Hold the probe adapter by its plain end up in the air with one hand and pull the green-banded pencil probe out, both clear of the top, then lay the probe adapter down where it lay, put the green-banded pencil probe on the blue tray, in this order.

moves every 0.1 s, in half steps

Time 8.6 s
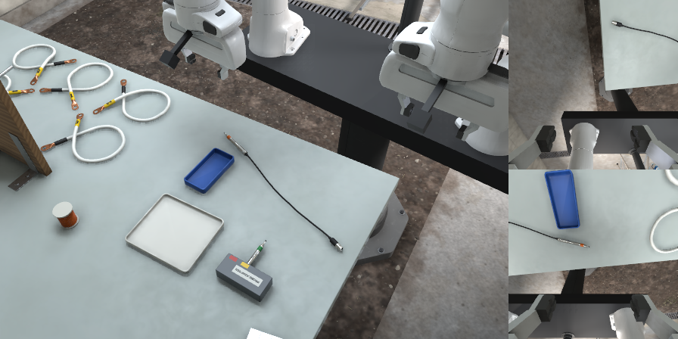C549 R472645452500600500422500562080e504547558 L571628386500600500422500562080e654546467

hold
L487508494500506500500
L467520483500518500500
L449532473500528500500
L439538470500534500497
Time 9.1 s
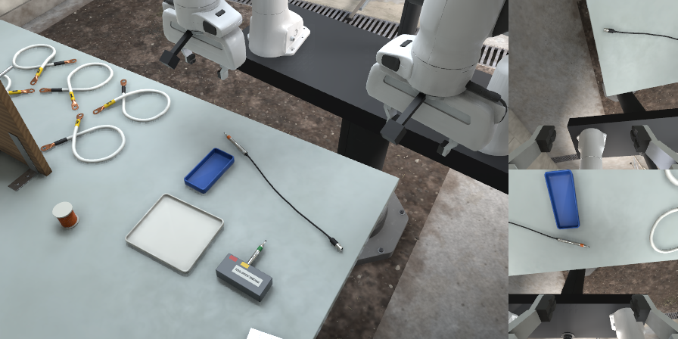C549 R472645452500600500422500562080e504547558 L563632382500600500432500574080e648546461

L435538469500536500500
L433540468500536500496
L434540466499536502500
L433542468499536502500
L433540468499536502500
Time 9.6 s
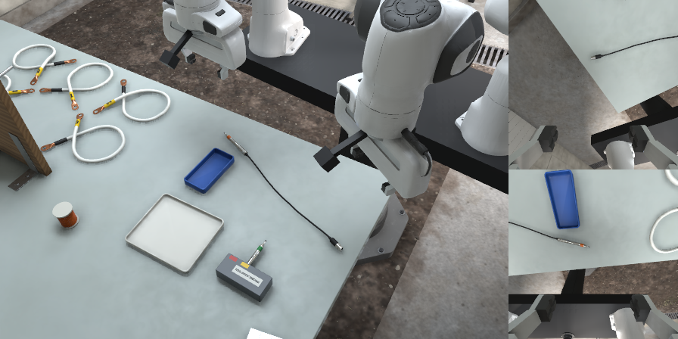C549 R472645452500600500422500562080e504547558 L544643373501600500462500593076e631549446

L433540468499536502500
L432540466499536502500
L432540466499536502496
L433540468499536502500
L434540466499536502500
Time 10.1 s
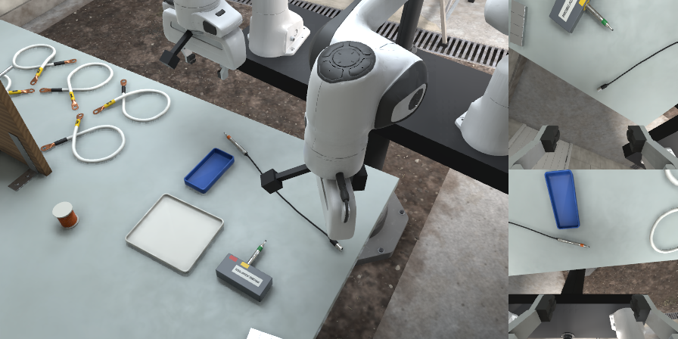C549 R472645452500600500422500562080e504547558 L526654364501600500497500600072e615558433

L433540468499536502500
L435542469500536503500
L436544467500536503500
L437548466499536502497
L439550470499536502500
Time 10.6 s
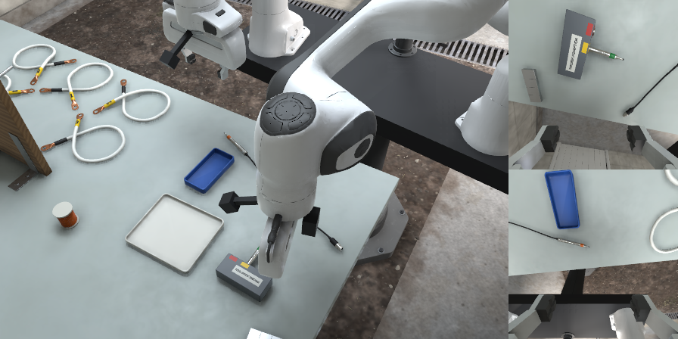C549 R472645452500600500422500562080e504547558 L508667355500600500532499595072e602574421

L441552471499536502500
L447552474499534502496
L457550480499530502500
L472532487499520502500
L487512494
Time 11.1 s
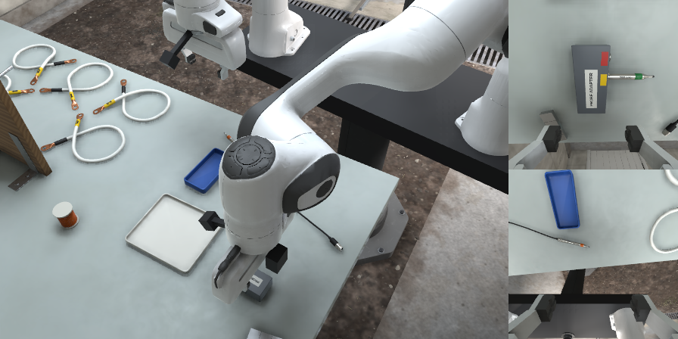C549 R472645452500600500422500562080e504547558 L497678350500600500555499583068e593591414

L496500499
hold
hold
hold
L500502500
L500524500
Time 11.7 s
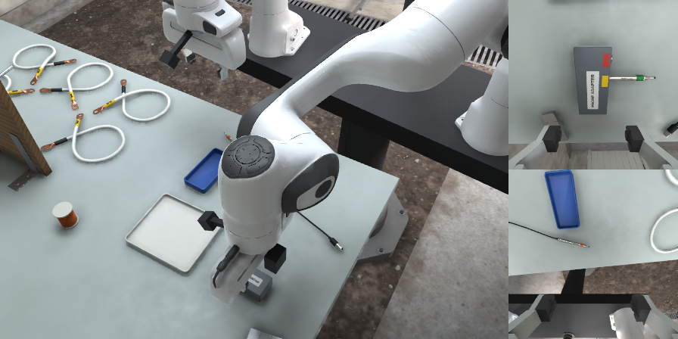C549 R471645452500600500422500562080e504547558 L497678350500600500555500584068e592592414

L501546498
L501562498
L501560498
L500548500
L500532500
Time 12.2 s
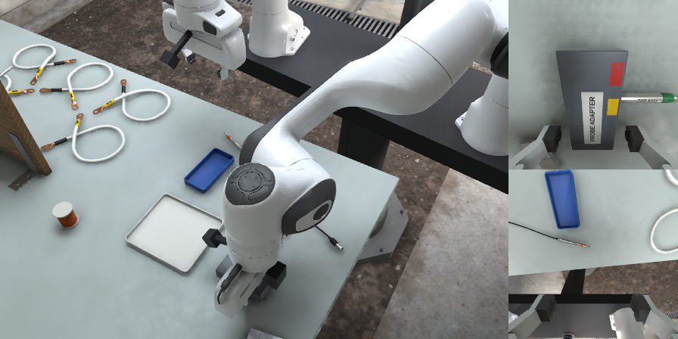C549 R472645452500600500422500562080e504547558 L497693350500600500555500584068e590599412

L500514500
hold
hold
L500498500500500500460
L500500500500500500460
L500500500500500500460
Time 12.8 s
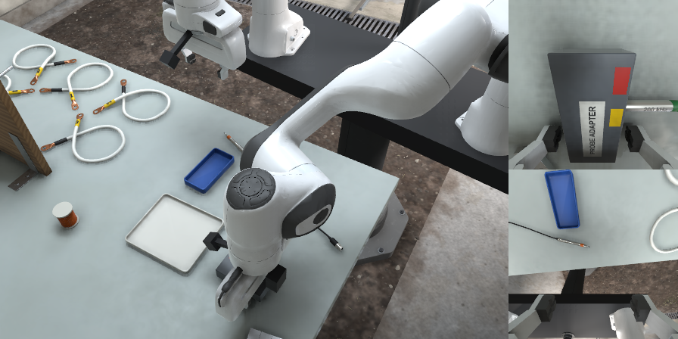C549 R472645452500600500422500562080e504547558 L497694350500600500555500584068e590599412

hold
hold
L500500500500500500460
L500500500500500500490
L500500500500500500490
L500500500500500500490
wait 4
